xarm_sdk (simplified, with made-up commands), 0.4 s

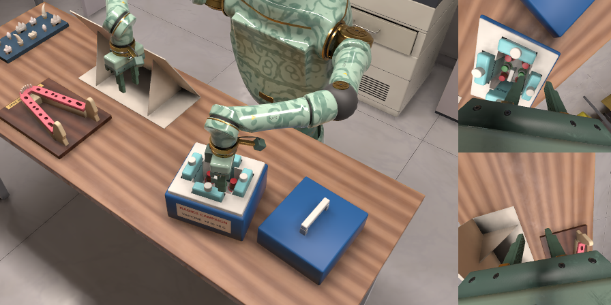R 539 -245 216, 4 0 -100, 100 -3 4, 42. L 634 189 192, 1 0 -100, 89 45 0, 42. Base. Camera 1260 687 1215, -52 -40 -75, -61 79 0
right.set_servo_cartesian([538.6, -244.8, 216.4, 177.5, -0.3, 88.3])
right.set_gripper_position(322)
left.set_servo_cartesian([634.2, 188.9, 192.5, 179.7, 0.3, 117.0])
left.set_gripper_position(322)
base.move(0.0, 0.0, 0.0)

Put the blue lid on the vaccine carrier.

right.set_servo_cartesian([538.2, -244.5, 216.8, 177.5, -0.2, 88.3])
left.set_servo_cartesian([577.6, 299.9, 198.5, 180.3, 0.0, 144.6])
left.set_gripper_position(353)
base.move(-0.1, 0.0, 0.0)
